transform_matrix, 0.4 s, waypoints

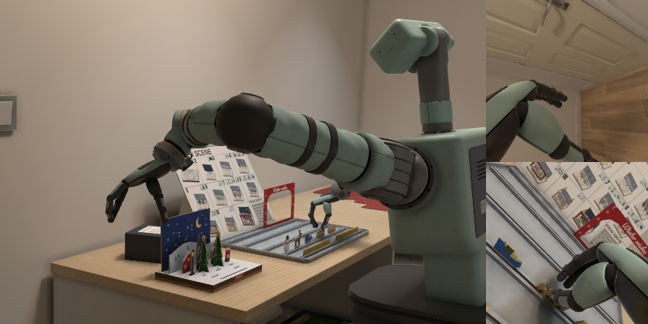R 534 -487 55, 5 0 -100, 100 -1 5, 13, tips 13 27 105, 18 52 105, 3 52 106. L 478 431 233, -23 29 -93, -73 -68 -3, 81, tips 13 10 103, 18 -89 104, 3 -90 105. Base. Camera -348 1404 508, 52 -84 -13, -85 -53 4
right matrix: 0.007 0.999 0.052 0.534 1.000 -0.007 0.000 -0.487 0.000 0.052 -0.999 0.055; gripper: 0.013; thumb: 0.013 0.027 0.105; index: 0.018 0.052 0.105; middle: 0.003 0.052 0.106
left matrix: 0.642 -0.731 -0.232 0.478 -0.671 -0.682 0.292 0.431 -0.371 -0.032 -0.928 0.233; gripper: 0.081; thumb: 0.013 0.010 0.103; index: 0.018 -0.089 0.104; middle: 0.003 -0.090 0.105
base: 0.000 0.000 0.000

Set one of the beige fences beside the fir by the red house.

right matrix: 0.002 0.999 0.051 0.533 1.000 -0.002 0.001 -0.488 0.001 0.051 -0.999 0.029; thumb: 0.012 0.026 0.104
left matrix: 0.642 -0.731 -0.232 0.478 -0.671 -0.682 0.290 0.431 -0.370 -0.031 -0.928 0.233; thumb: 0.013 0.011 0.103
